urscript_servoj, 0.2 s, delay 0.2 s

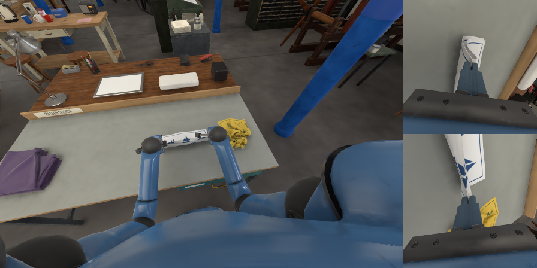R joints -9 2 115 -5 -85 98, 546 -158 965, 53 0 -85, 85 0 53, 2. L joints -12 3 114 -7 -85 -79, 546 139 967, 54 0 -84, 84 0 54, 3. Torso joints 741. Base. Head -11 55. Camera 101 -14 1656, 56 -11 -82, -20 -98 0
servoj([-0.1656, 0.0390, 2.0006, -0.0895, -1.4829, 1.7183]) # right
rq_move(248) # right
servoj([-0.2176, 0.0491, 1.9929, -0.1157, -1.4862, -1.3756]) # left
rq_move(248) # left
set_torso([0.741])
set_base([0.000, 0.000, 0.0000])
set_head([-0.1975, 0.9616])

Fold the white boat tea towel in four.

servoj([-0.1879, -0.0900, 2.0338, -0.1139, -1.3420, 1.7492]) # right
rq_move(250) # right
servoj([-0.2435, -0.0817, 2.0301, -0.1412, -1.3473, -1.3382]) # left
set_base([0.000, 0.000, -0.0001])
